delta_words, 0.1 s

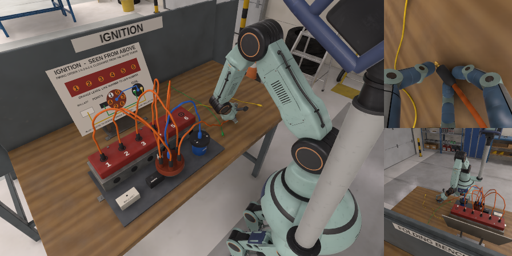R 227 760 885, 41 75 53, -45 67 -60, 24, tips 0 -29 147, 13 8 146, -13 8 146. Base. Camera 1621, 0 69 72, 100 -1 0

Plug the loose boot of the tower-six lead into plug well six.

R right 0 tipaway 7 tipright 5 close 5t500500500i496499498m504499498 B500500500
